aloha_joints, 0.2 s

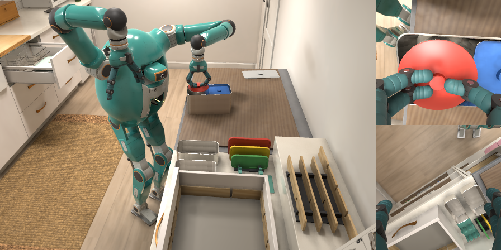R joints 2 146 9 81 -35 93 93, 385 -419 1239, 0 0 -100, 0 100 0, 126, tips 0 -75 146, 12 74 147, -12 74 147. L joints 96 58 -66 129 -80 92 130, 329 109 1006, 1 0 -100, 79 61 1, 13, tips 0 16 129, 12 -15 131, -12 -14 131. Torso joints 472. Base. Camera 1164 -1080 1731, -51 66 -55, 80 60 -3
[1.677, 1.014, -1.155, 2.256, -1.399, 1.599, 2.272, 0.10, 0.000, 0.016, 0.129, 0.012, -0.015, 0.131, -0.012, -0.014, 0.131, 0.040, 2.553, 0.154, 1.412, -0.603, 1.631, 1.620, 1.00, 0.000, -0.075, 0.146, 0.012, 0.074, 0.147, -0.012, 0.074, 0.147, 0.472, 0.000, 0.000, 0.000]

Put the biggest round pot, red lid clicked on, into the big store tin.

[1.638, 1.004, -1.182, 2.267, -1.457, 1.576, 2.278, 0.00, 0.000, 0.002, 0.120, 0.012, -0.003, 0.124, -0.012, 0.000, 0.122, 0.039, 2.552, 0.154, 1.414, -0.604, 1.630, 1.620, 1.00, 0.000, -0.075, 0.146, 0.012, 0.074, 0.147, -0.012, 0.074, 0.147, 0.472, 0.000, 0.000, 0.000]
